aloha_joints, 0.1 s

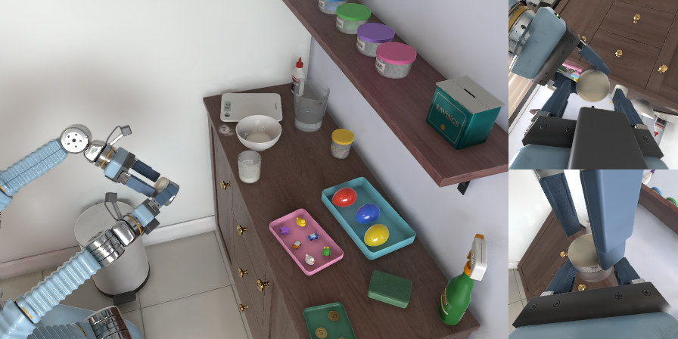R joints 42 -62 19 132 -134 -14 -100, 330 -322 889, 93 -36 -5, -17 -56 81, 66. L joints -67 31 -16 54 29 66 164, 337 -281 918, 2 -82 -57, 92 24 -32, 80. Torso joints 135. Camera -472 -723 1804, 71 14 -69, 20 -98 1
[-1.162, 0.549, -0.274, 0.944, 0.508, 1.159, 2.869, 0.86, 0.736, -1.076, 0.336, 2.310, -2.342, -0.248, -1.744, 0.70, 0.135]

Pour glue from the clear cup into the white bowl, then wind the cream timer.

[-1.164, 0.565, -0.271, 0.943, 0.510, 1.145, 2.869, 0.79, 0.734, -1.075, 0.336, 2.310, -2.341, -0.246, -1.745, 0.59, 0.135]
